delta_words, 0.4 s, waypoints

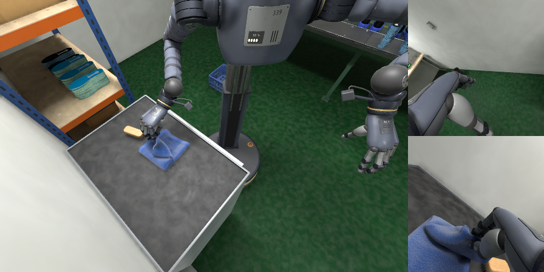R -228 647 408, -24 92 -31, -56 -40 -73, 2, tips 14 33 124, 21 50 125, 4 50 127, -13 47 121, -28 49 109. L 452 526 268, 0 100 0, -6 0 100, 96, tips 15 12 123, 21 -106 124, 4 -106 125, -13 -107 122, -28 -104 102. Camera 727, -2 84 54, 100 3 0

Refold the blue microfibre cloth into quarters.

R right 18 down 37 away 21 close 2t506540479i497476487m501485491r500500500l500500500 L right 1 up 1 away 1 tipaway 0
